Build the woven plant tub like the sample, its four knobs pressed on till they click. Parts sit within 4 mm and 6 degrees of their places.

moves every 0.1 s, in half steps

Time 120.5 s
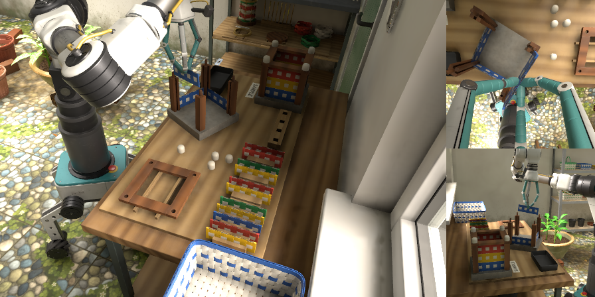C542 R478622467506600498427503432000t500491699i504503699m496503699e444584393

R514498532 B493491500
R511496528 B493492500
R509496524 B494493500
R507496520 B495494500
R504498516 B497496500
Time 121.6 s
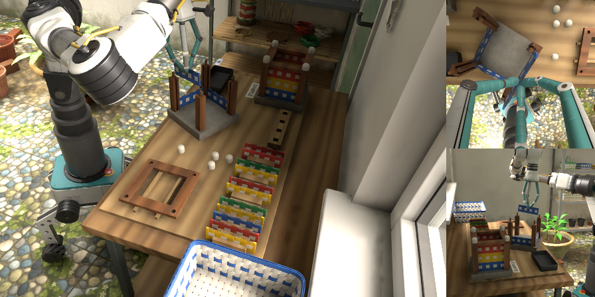C542 R478622468506600498427503432000t500491699i504503699m496503699e447582392

hold
Re488492493
Re483480490
hold
hold
hold
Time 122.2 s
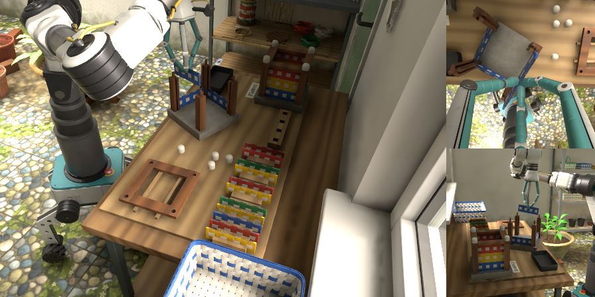C542 R478622468506600498427503432000t500491699i504503699m496503699e446579391

hold
hold
Re446416489
Re439402489
Re432392489
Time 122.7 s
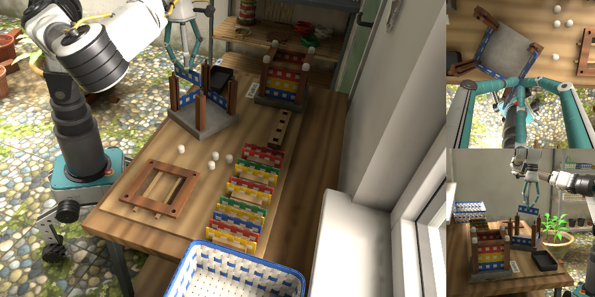C542 R479623469506600498427502432000t500491699i504503699m496503699e444575391

Re432402489
R495494497e440418495
Re452436499
Re460444504
Re463444508
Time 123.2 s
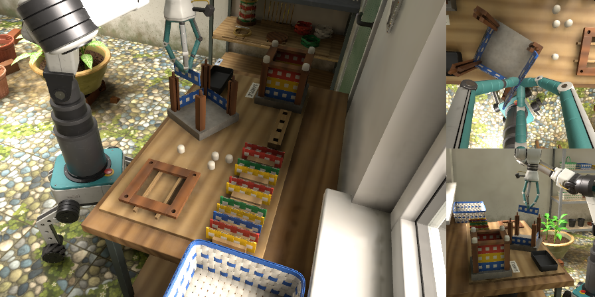C542 R478622468506600498426503432000t500491699i504503699m496503699e434557391

Re463444511
Re460438516
R498498503e460434520
R499498502e457430525
Re455426532
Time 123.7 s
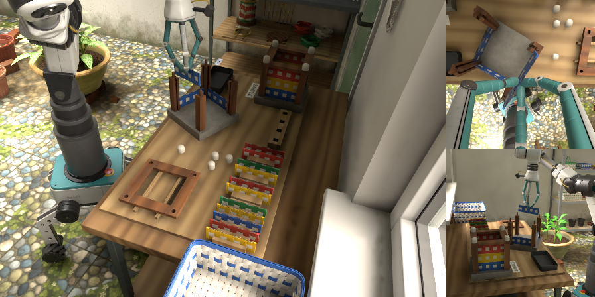C542 R478622468506600498426503432000t500491699i504503699m496503699e426543395

Re459438529
hold
hold
hold
hold
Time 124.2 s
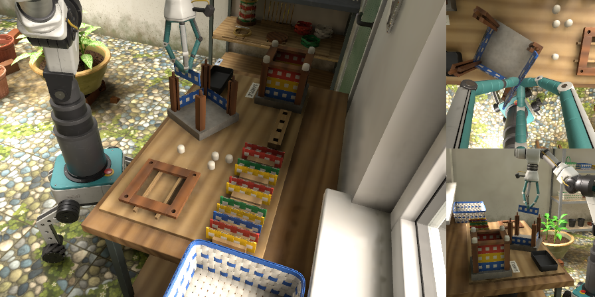C542 R478622468506600498426503433000t500491699i504503699m496503699e421535399

hold
R499490497508500507500e501538482
R501486491512500514500
R502486489
R501490494508500510500
hold
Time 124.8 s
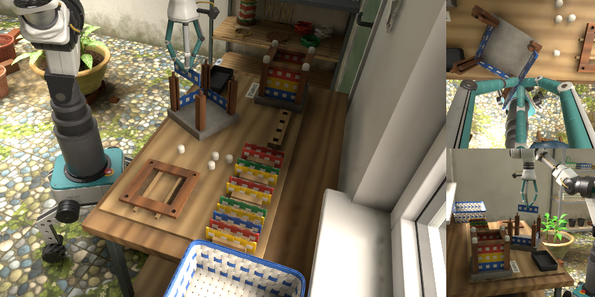C542 R479621467500600504426503433000t500491699i504503699m496503699e421540396

R496496502
hold
hold
R496500502
R498502503
R498506503
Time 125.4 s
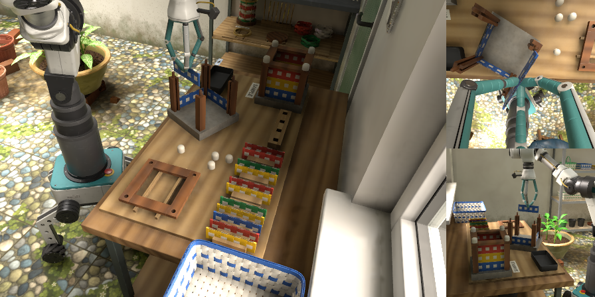C542 R478621467499600504426502433000t500491699i504503699m496503699e421541396

R498508503
R497510501
R497510501
R497512501
R498512503
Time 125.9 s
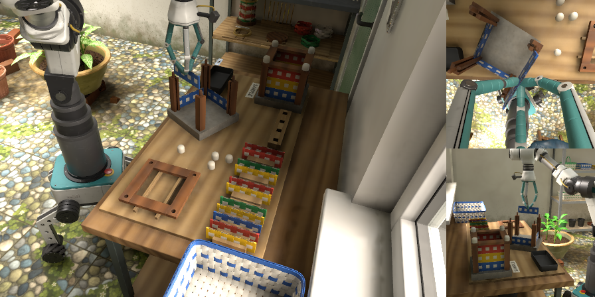C542 R478623467499600504426502433000t500491699i504503699m496503699e422541396

R498512503
R498510503
R497510501
R497510501
R497510501
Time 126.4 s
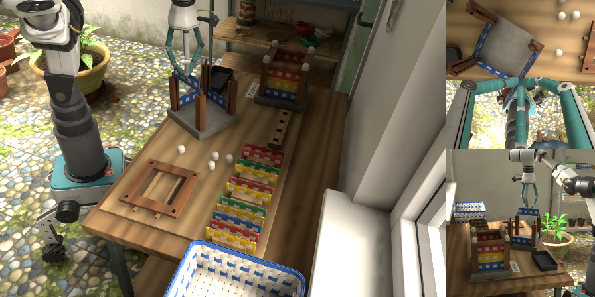C542 R478626467499600504426502433000t500491699i504503699m496503699e423542396

R498510503
R498512503
R498512503
R497510501
hold
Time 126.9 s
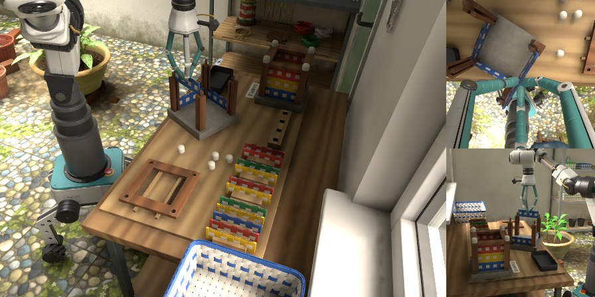C542 R479628467499600504426502433000t500491699i504503699m496503699e423543396

hold
hold
hold
R498524503
R498554503
R498592503
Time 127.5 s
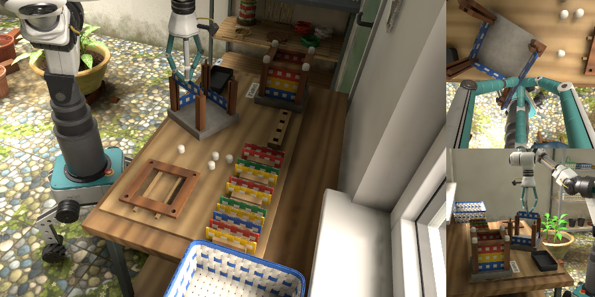C542 R478632467499600504426502433000t500491699i504503699m496503699e424543395

R499614502
R499618502
R497608501
R497582501
R496556502
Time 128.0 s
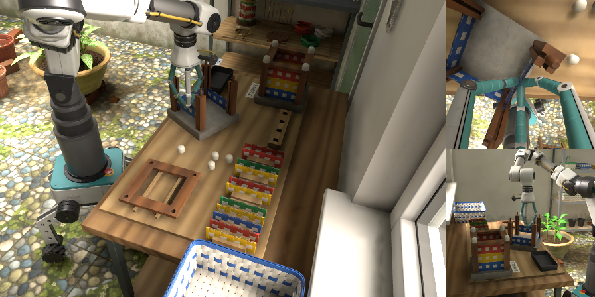C542 R478653467499600504426502433000t500491699i504503699m496503699e432548396

R496530502
hold
hold
hold
hold
Rt500506498i492495497m509495497
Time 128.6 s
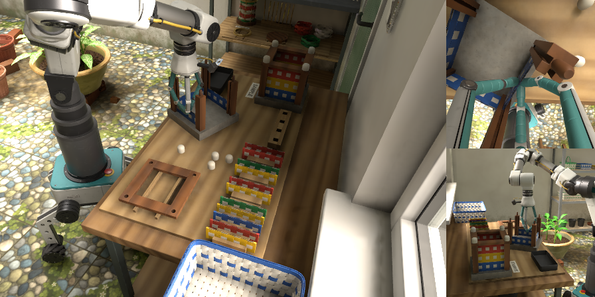C542 R478658467499600504426502433000t500491699i504503699m496503699e433549396

Rt500499500i500500501m500500501
Ri501500500m499500500
R499498502t500499500i501501500m499500500
Rt500499500i502501499m499501499
Rt500498499m498501499
hold
Rt500499500
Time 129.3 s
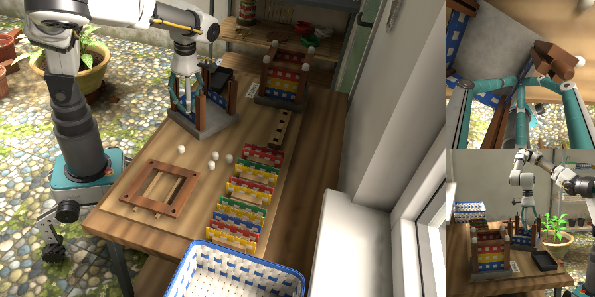C542 R478658467499600504426502433007t500487698i507505699m493505699e433549396

R499490502t500502500
R497478501i501500500
R497454501t500501500i503501500m497501500
R496426502
R500398496t500499501i503501501
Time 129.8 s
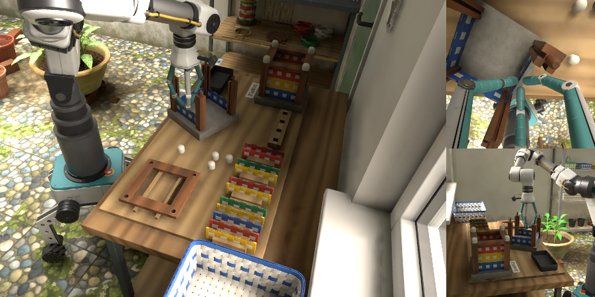C542 R478650467499600504426502433010t500488698i509506699m490506699e431548396

R505376484498498499500
R515370455498494499500t500499501
R526376422498488499500
R537408387498484499500
R547456363498480499500m499501501e464578443
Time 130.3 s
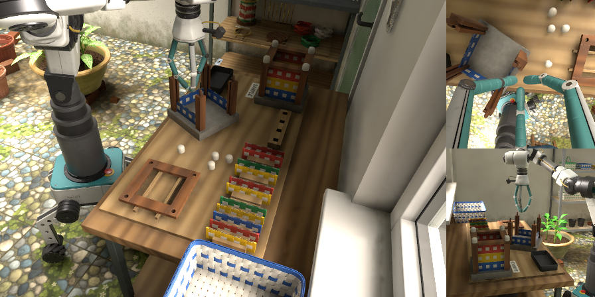C542 R483628454500600504430503428012t500487700i511506700m489506699e420548390

R553504345497478501500e476596443
R557538338496476500500e485606447
R557554334496476500500e487602455
R557560334494476499500e491594464
R557562334494476499500
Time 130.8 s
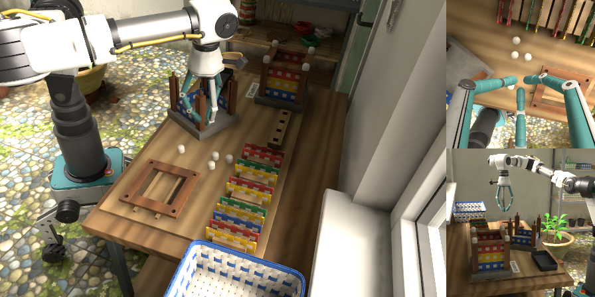C542 R495635422500600504443503418013t500487700i511506700m488507700e416568380

R558564332494474499500
R558562332495474497500
R557562331495474497500
R555562335494476499500
R554558339494478499500
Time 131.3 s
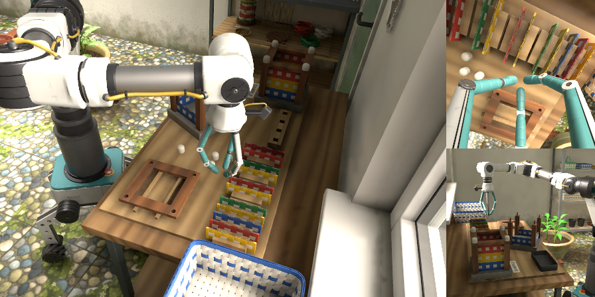C542 R508648389499600502458502409013t500487700i511506700m488507700e418578378

R550552355494480499500
R544542375495482497500
R531534409497486498500
R517528447
R506520478
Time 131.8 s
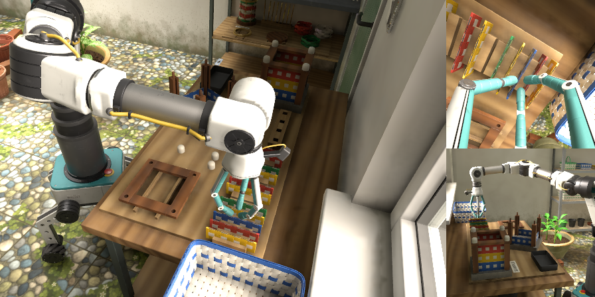C542 R515657369499600501467500406013t500487700i511506700m488507700e426575381

hold
hold
hold
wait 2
R493512503505500496500
R493528503510500494500
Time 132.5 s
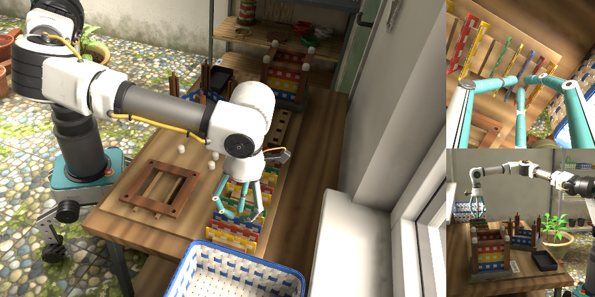C542 R516658368500600500467500406013t500487700i511506700m488507700e426576381

R492542502512500496500
R495542501
R496528502
hold
hold
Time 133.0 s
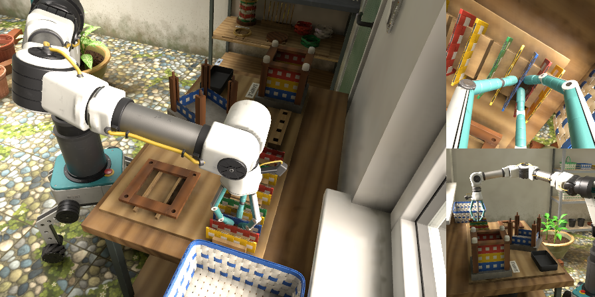C542 R516665369502600506467506406013t500487700i511506700m488507700e425580380

hold
hold
Rt500505500i495498500m505497500
hold
Rt500505500i495497500m505497500
Rt500500499i500499500m506496500
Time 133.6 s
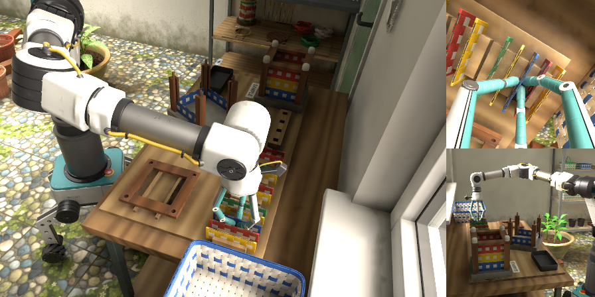C542 R516665369502600506467506406006t500490700i507505700m492505700e425580380

Rt500502499i499498499m502498499
Rt500507497i492495496m507495496
Rt500513496i486492494m513492493
Rt500516494i483489492m517489491
R493490503
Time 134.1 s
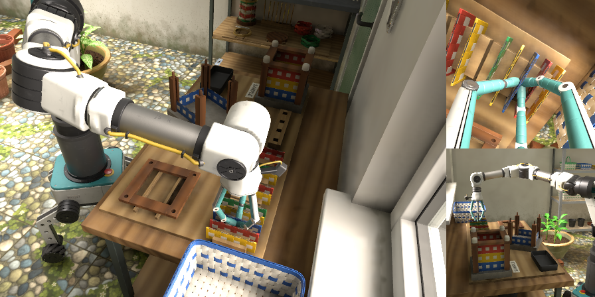C542 R516665369502600506467506406001t500492699i504504699m495504699e425580380

R493480503t500514495
R493466503
R495452501
R494442510498496499500
R492436528498492499500
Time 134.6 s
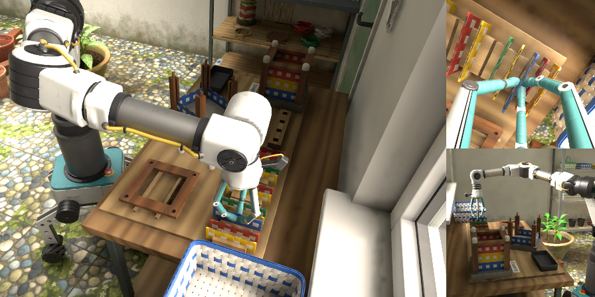C542 R516660369502600505467506406000t500492699i504504699m496504699e425579380

R488436558498482499500
R486436590498474499500
R480438619498464499500e489488498
R478438643497456501500e495486501
R476438658499450502500e500474507
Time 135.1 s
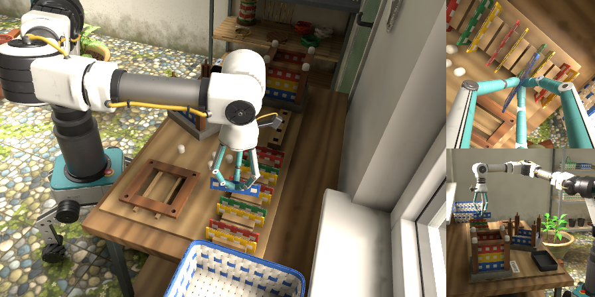C542 R513648386502600504485505401000t500492699i504504699m496504699e421576380

R474436664499448502500e510456515
R475436667500448500500
R475438667500448500500
R475438667500448500500
R475438667500448500500
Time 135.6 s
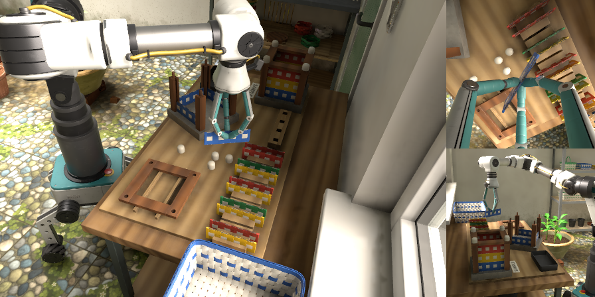C542 R509636418500600503521503402000t500492699i504504699m496504699e424564384

R475438667500448500500
R476438665500448500500
R478440662502450501500
R478444657502452501500
R479452641502458501500
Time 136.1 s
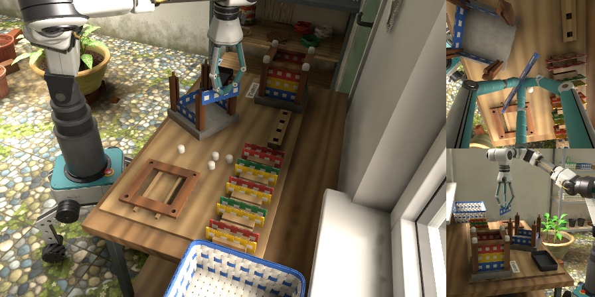C542 R504624450499600502553502415000t500492699i504504699m496504699e432548396

R482464620502464501500
R485480587502474501500
R491500550502484501500
R494508522
R496508507
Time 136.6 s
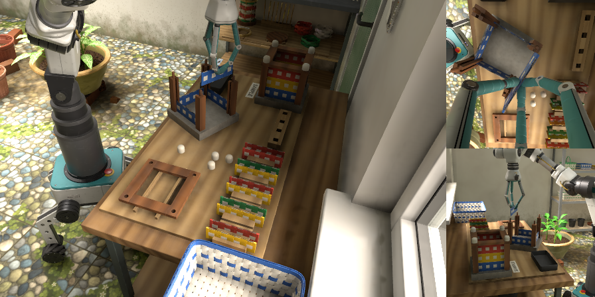C542 R502621466498600502567503426000t500492699i504504699m496504699e437542404

hold
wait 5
R497496501
hold
hold
R499500502
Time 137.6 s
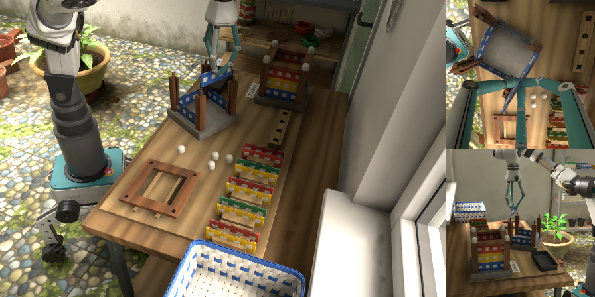C542 R502622466498600503567503426000t500492699i504504699m496504699e437542404

R501502503
R501506503
R501508503
R499510502
R496510502
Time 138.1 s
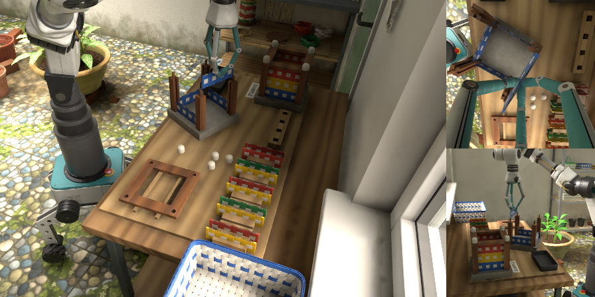C542 R502624466498600503567503426000t500492699i504504699m496504699e438543404

R496512502i484489492m515489493
R496512502
R499512502
R499512502
R497510501e505516491
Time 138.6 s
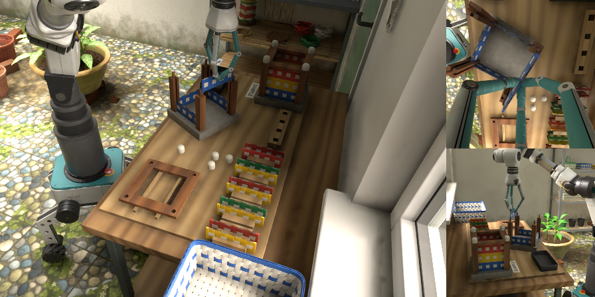C542 R502626466498600503567503426000t500492699i504504699m496504699e439544404

R496510502
R496510502
R496512502
R497512501
R497512501
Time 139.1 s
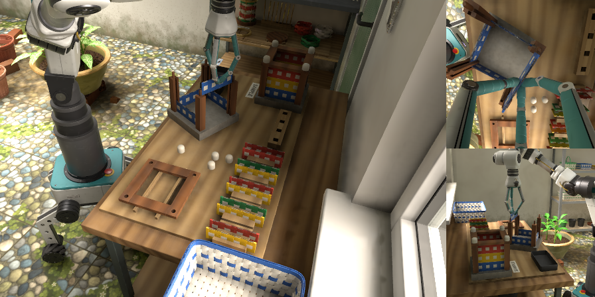C542 R502629466498600503567503426000t500492699i504504699m496504699e439545403

R499508502
hold
hold
hold
R497526501
R497556501
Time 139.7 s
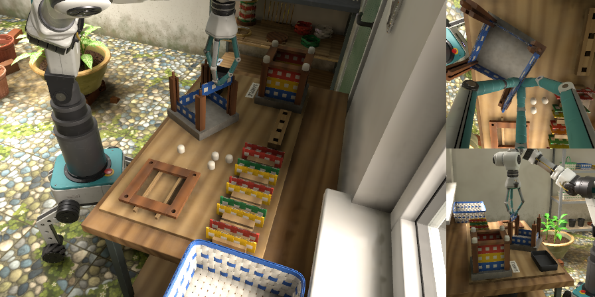C542 R502631466498600503567503426000t500492699i504504699m496504699e440546403

R497592501
R499612502
R496616502
R496608502
R496584502
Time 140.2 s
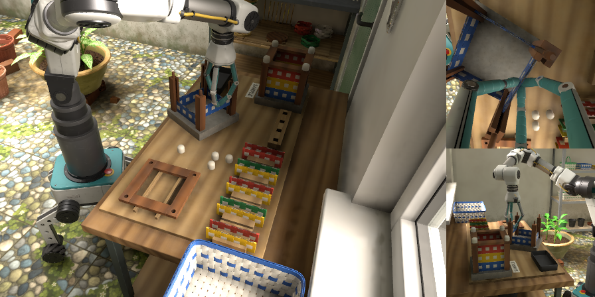C542 R502651466498600502567503426000t500492699i504504699m496504699e445551403

R497558501
hold
R496512502
hold
hold
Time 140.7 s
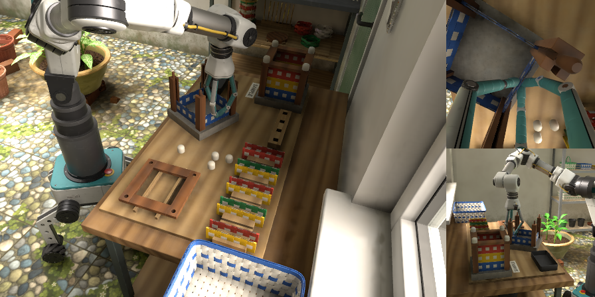C542 R502659466498600503567503426000t500492699i504504699m496504699e447553403

hold
Rt500507498i492495497m508495497
R499498502t500499500i500500501m500500501
Ri501500500m499500500
Rt500498500i501500500m499500500
Rt500498500i502501499m498501499
Rt500498500i503501500
Rt500498500m497501500
Rt500499500i503501500m496501500
R497490501i503501500
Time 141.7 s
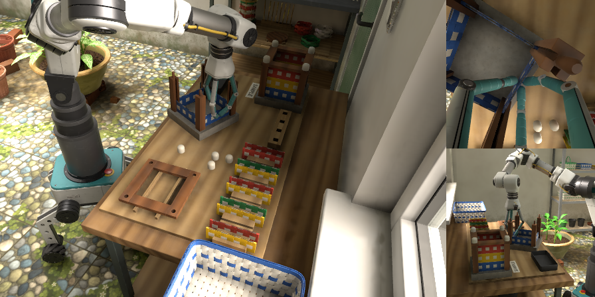C542 R502659466498600503567503426010t500487699i508506699m491506699e447554403

R497478501
R497454501
R497426501
R499404497500502500500
R504390489500508500500
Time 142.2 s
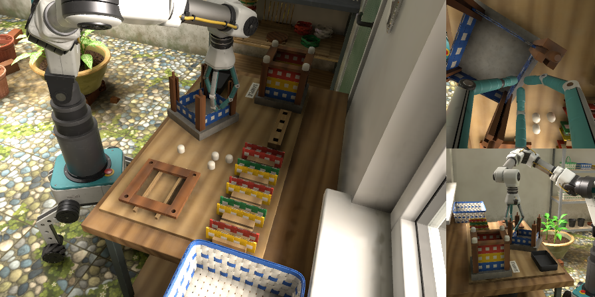C542 R502652466498600503567503426013t500487699i511507699m489507699e444551402

R516412461498522499500
R535456423498542499500
R551502384497562501500
R563534356497576501500e488544462
R570546344497584501500
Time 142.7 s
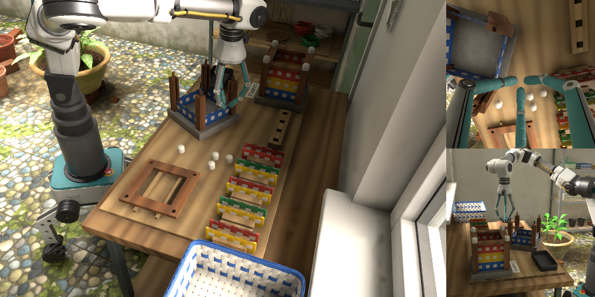C542 R510642451499600503543503410013t500487699i511507699m489507699e439552398

R570552339496586500500
R569552341496586500500
R567550345494582499500
R561544359495574497500
R549534383495562497500
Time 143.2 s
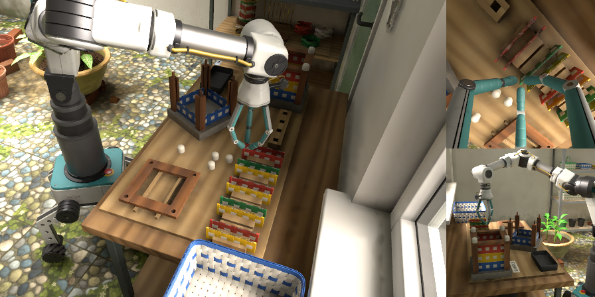C542 R524652420499600501487501401013t500487699i511507699m489507699e440559395

R533528417497544498500
R519522453497526498500
R506518482
R500510496
hold
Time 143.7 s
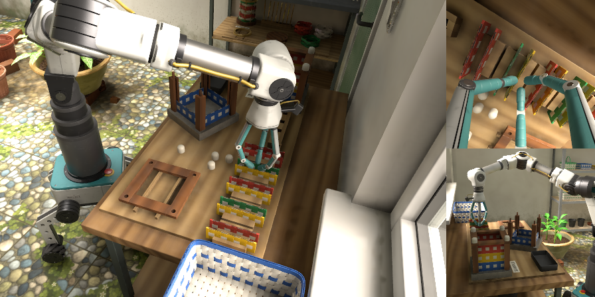C542 R529658409500600500468500405013t500487699i511507699m489507699e442561395

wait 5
R496496502
hold
hold
R496512502508500498500
R496526502514500497500
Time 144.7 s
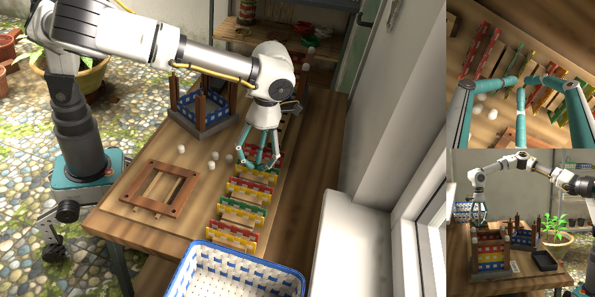C542 R529658409500600500468500405013t500487699i511507699m489507699e442562395

R495538501
R496540500
R496528502504500498500
hold
hold
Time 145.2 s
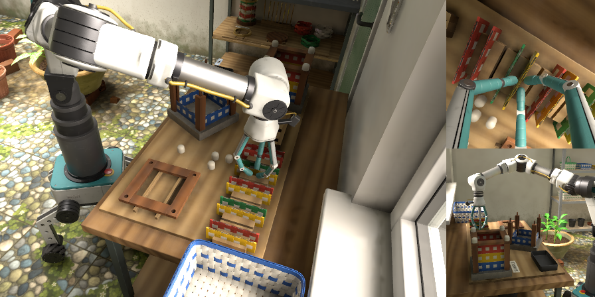C542 R529665409502600506468506405013t500487699i511507699m489507699e442566392

hold
R499496502
hold
Rt500504500i497498500m503498500
hold
Rt500504500i497498500m503498500
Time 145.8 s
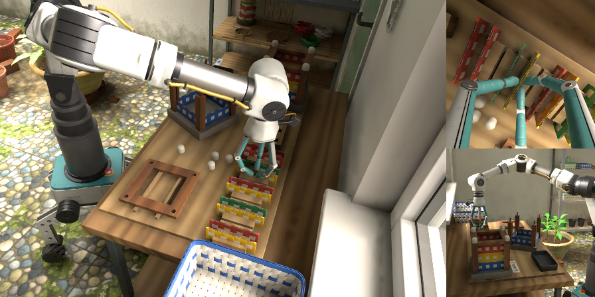C542 R529665409502600506468506406007t500490699i509506699m491506699e442566392

Rt500499500i497497500m504497500
Rt500499500i497497500m499500500
Ri496497500m499500500
Ri496497500
Rt500505498i495497498m507496498
Rt500510496i489493494m514492495
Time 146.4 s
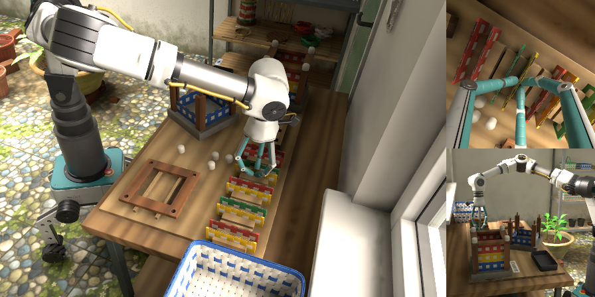C542 R529665409502600506468506405004t500489700i505503700m492504699e442566392

Rt500515494i484490491m518490492
R496490502t500513495
R496480502i485491493
R496466502
R496454502
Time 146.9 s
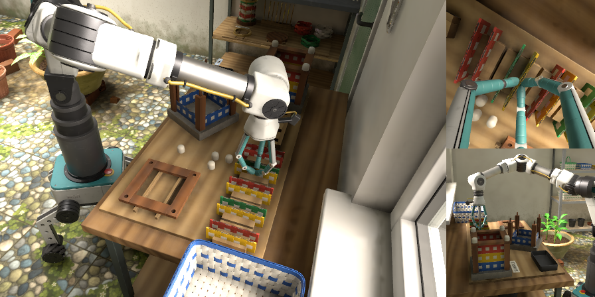C542 R529664409502600506468506406000t500491698i504503699m496503698e441566392

R492444509500498500500
R483438525498492499500
R469430549498484499500
R453422574498474499500t500510497e477478496
R445416593497466501500t500497502i500500501m499501502
